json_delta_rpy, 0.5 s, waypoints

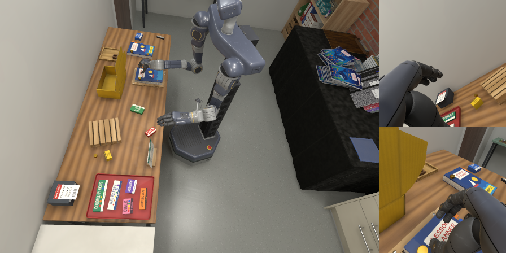R 446 -338 119, 43 -15 -89, -3 -99 15, 34, tips 15 22 124, 24 71 125, 6 71 125, -10 41 65, -21 39 59. L 439 299 329, 56 -14 -82, -79 20 -57, 96, tips 15 12 123, 21 -106 124, 4 -106 125, -13 -107 122, -28 -104 102. Base. Camera 673 878 1322, -29 -45 -85, -93 34 14

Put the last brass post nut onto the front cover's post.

{"right": {"position": {"x": -1.7, "y": -1.5, "z": 2.9}, "rotation": {"roll": -1.4, "pitch": -2.3, "yaw": 0.5}, "grip": 0.36, "thumb": {"thumb_x": -0.5, "thumb_y": -0.2, "thumb_z": 0.0}, "index": {"index_x": -0.1, "index_y": 0.2, "index_z": -0.3}, "middle": {"middle_x": 0.0, "middle_y": 0.1, "middle_z": 0.0}, "ring": {"ring_x": 0.0, "ring_y": 0.0, "ring_z": 0.2}, "little": {"little_x": -0.4, "little_y": 0.0, "little_z": -0.6}}, "left": {"position": {"x": 0.2, "y": -0.3, "z": 0.0}, "rotation": {"roll": 0.1, "pitch": 0.0, "yaw": 0.0}}}
